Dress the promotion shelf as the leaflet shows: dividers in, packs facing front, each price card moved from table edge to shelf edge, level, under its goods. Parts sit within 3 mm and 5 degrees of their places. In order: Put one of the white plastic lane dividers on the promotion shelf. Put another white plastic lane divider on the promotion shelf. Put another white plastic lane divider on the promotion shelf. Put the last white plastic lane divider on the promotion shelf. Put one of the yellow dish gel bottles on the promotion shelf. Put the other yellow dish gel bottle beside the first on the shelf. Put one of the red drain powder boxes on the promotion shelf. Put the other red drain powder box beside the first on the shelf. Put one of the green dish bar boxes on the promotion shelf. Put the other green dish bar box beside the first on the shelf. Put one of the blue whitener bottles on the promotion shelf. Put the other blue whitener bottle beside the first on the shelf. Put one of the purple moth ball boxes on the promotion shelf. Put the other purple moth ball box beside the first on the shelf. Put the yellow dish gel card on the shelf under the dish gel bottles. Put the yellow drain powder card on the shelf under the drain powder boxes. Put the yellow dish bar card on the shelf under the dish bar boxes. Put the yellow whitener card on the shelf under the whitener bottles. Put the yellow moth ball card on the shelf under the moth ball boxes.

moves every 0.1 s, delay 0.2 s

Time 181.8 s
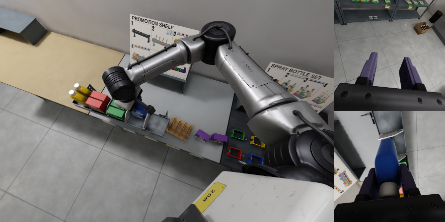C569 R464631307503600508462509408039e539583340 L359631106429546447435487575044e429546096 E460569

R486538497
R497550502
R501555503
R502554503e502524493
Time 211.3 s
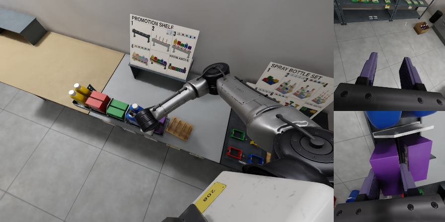C569 R482675296504599512534487593038e550616330 L359631106429546447435487575044e429546096 E460569

R501505501
R500506501501500500500
R500506501
R500505501
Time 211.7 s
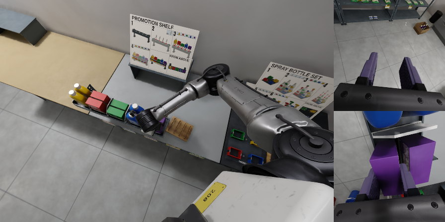C569 R482677296504599512534487593038e551617330 L359631106429546447435487575044e429546096 E460569

R501503501
hold
R500500500
hold
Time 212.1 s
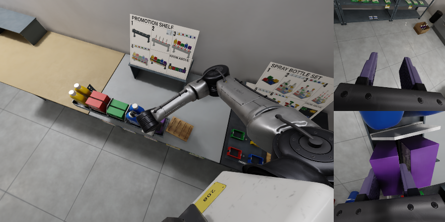C569 R482680296504599513534487593038e551618329 L359631106429546447435487575044e429546096 E460569

R500501500500500500510
R500501500500500500506
Re499497502
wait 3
R500499500
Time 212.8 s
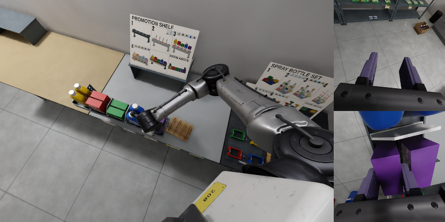C569 R482680296504599513534487593043e550617329 L359631106429546447435487575044e429546096 E460569

R500498500502500499500
R500497501505500498500
R499495500509500497500
R500493500512500496500
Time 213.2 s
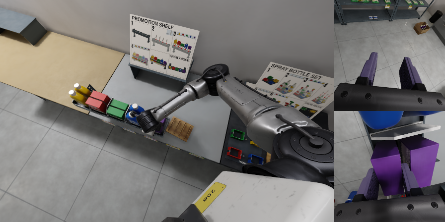C569 R483680296504599513534486593044e550617329 L359631106429546447435487575044e429546096 E460569

R500494500511500496500
R500495501508500497500
R501497502505500498500
R501499503
